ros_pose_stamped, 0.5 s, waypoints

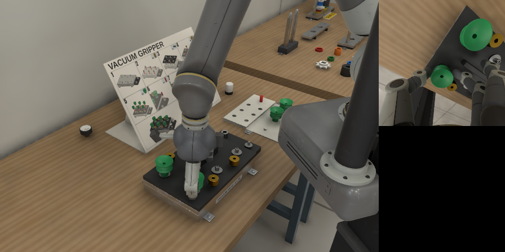R 198 352 888, 1 0 -100, 92 -39 1, 48, tips 0 -36 175, 30 97 175, 0 35 178, -30 101 174. Base. Camera -440 556 1510, 79 -24 -56, -28 -96 0
pose: {position: {x: 0.1984, y: 0.3520, z: 0.8881}, orientation: {x: 0.834, y: 0.551, z: 0.005, w: 0.005}}
gripper: {position: 0.0481}
thumb: {thumb_x: 0.0000, thumb_y: -0.0363, thumb_z: 0.1751}
index: {index_x: 0.0303, index_y: 0.0974, index_z: 0.1747}
middle: {middle_x: 0.0000, middle_y: 0.0351, middle_z: 0.1776}
ring: {ring_x: -0.0303, ring_y: 0.1006, ring_z: 0.1741}
base: {forward: 0.0000, left: 0.0000, turn_left: 0.000}

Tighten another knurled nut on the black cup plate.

pose: {position: {x: 0.1985, y: 0.3511, z: 0.9485}, orientation: {x: 0.837, y: 0.547, z: -0.003, w: 0.000}}
gripper: {position: 0.0620}
thumb: {thumb_x: 0.0000, thumb_y: -0.0437, thumb_z: 0.1756}
index: {index_x: 0.0303, index_y: 0.1247, index_z: 0.1569}
middle: {middle_x: 0.0000, middle_y: 0.0414, middle_z: 0.1776}
ring: {ring_x: -0.0303, ring_y: 0.1245, ring_z: 0.1571}
